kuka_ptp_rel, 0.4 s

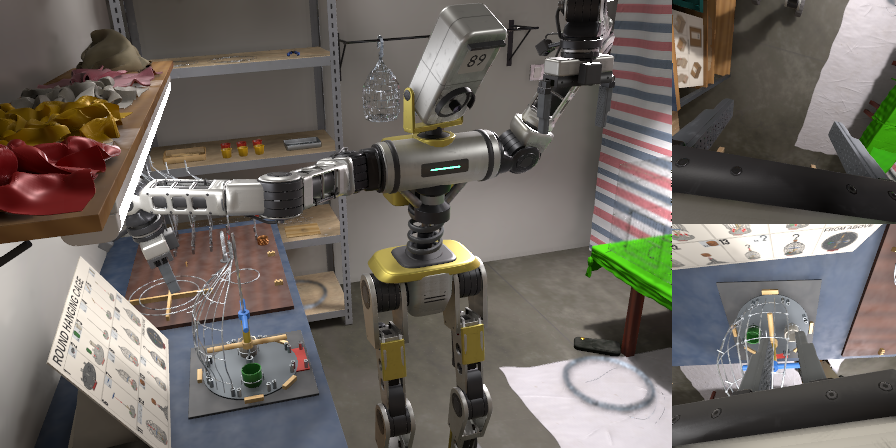R joints 100 36 85 73 -104 -102 149, 190 -647 238, -4 21 -98, -98 -18 0, 27. L joints 158 20 -127 74 -30 105 -139, 379 135 532, 0 0 -100, 0 100 0, 110. Torso joints 483. Base. Camera 1303 -531 791, -90 20 -38, 24 97 -6

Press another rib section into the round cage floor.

R: PTP_REL {A1 1.75, A2 -3.94, A3 -1.42, A4 13.53, A5 -6.51, A6 7.22, A7 -40.29}
L: PTP_REL {A1 0.00, A2 -0.03, A3 0.01, A4 0.18, A5 0.02, A6 -0.15, A7 0.11}
SET_torso({t1 0.9})
